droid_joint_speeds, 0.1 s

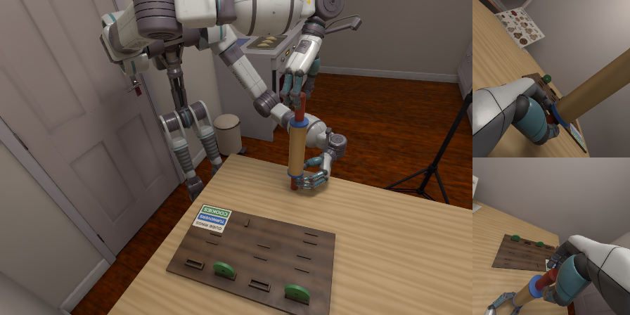R joints 120 -2 -105 70 94 -114 145, 701 131 403, -1 0 -100, 18 -98 -1, 43, tips 21 27 153, 33 90 154, 9 90 154. L joints 35 19 -7 65 105 -76 -4, 701 138 69, -37 -92 -11, -93 37 0, 23, tips 22 -36 153, 30 -79 155, 6 -80 155. Torso joints 553. Base. Camera 1195 -381 773, -68 36 -64, 55 83 -11

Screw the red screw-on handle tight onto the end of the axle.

[0.14, 0.45, 0.05, 0.87, -0.68, 0.83, -1.39, 0.61, 0.000, 0.000, 0.000, 0.000, 0.000, 0.000, 0.000, 0.000, 0.000, 0.01, 0.00, 0.00, 0.02, 0.00, 0.00, 0.01, 0.93, 0.000, 0.000, 0.000, 0.000, 0.000, 0.000, 0.000, 0.000, 0.000, -0.004, 0.000, 0.000, 0.00]
